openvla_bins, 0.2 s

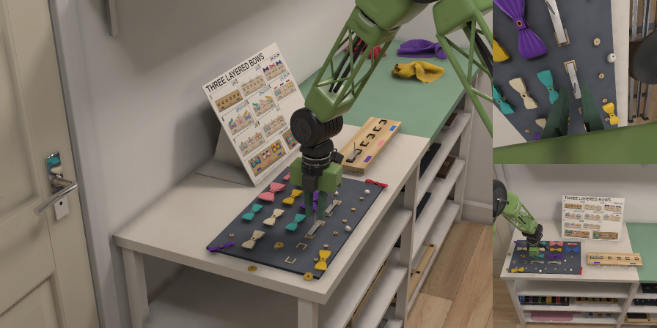R 162 126 1667, 3 89 45, 88 18 -43, 20. Base. Camera 910, -3 -89 -45

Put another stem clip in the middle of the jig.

128 140 134 129 126 129 49 128 128 128
